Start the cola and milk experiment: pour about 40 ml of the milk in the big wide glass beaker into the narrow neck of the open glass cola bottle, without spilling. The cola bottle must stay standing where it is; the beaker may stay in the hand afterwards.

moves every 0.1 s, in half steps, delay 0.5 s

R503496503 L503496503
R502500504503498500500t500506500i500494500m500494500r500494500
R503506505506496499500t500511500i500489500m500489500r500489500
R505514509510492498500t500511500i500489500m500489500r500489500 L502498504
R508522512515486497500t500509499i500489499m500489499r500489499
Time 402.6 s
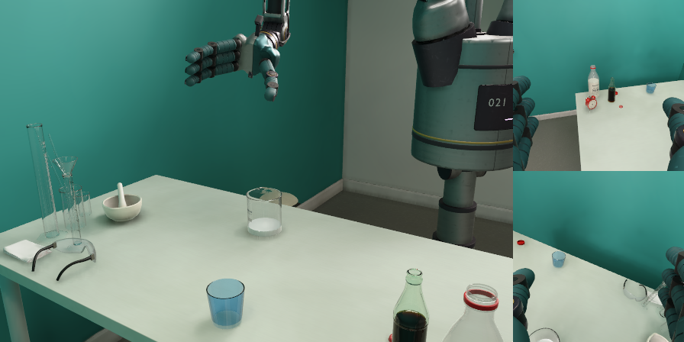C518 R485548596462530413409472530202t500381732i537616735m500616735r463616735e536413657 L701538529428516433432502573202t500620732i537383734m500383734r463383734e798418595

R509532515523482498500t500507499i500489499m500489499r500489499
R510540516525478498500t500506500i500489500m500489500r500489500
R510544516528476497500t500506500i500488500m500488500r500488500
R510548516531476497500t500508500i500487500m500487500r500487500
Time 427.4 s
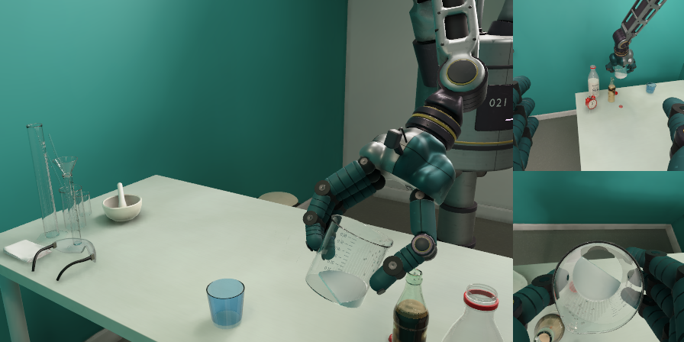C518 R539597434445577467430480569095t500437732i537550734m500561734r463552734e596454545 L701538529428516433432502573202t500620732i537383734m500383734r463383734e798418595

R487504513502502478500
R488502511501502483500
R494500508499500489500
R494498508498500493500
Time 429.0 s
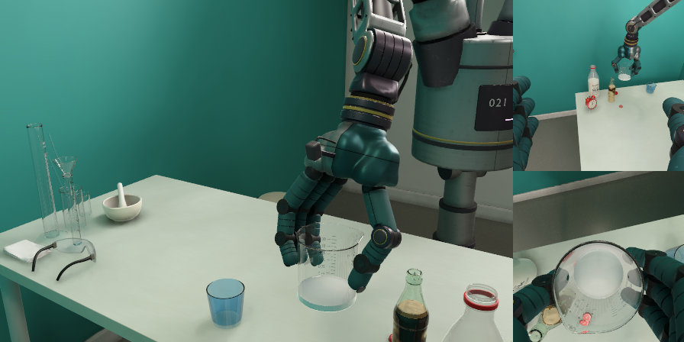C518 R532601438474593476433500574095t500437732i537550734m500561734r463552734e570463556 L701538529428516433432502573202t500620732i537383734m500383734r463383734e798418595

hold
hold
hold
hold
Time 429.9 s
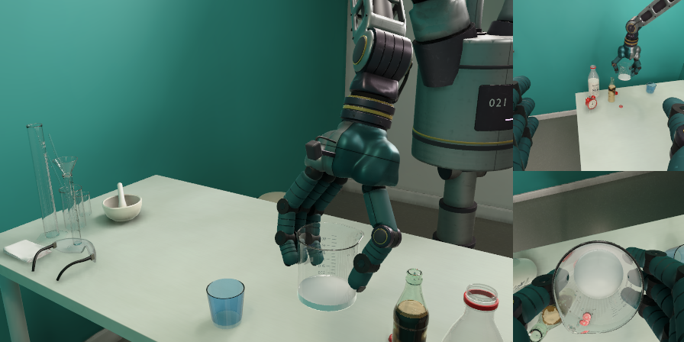C518 R532601438474593476433500574095t500437732i537550734m500561734r463552734e571463556 L701538529428516433432502573202t500620732i537383734m500383734r463383734e798418595

done
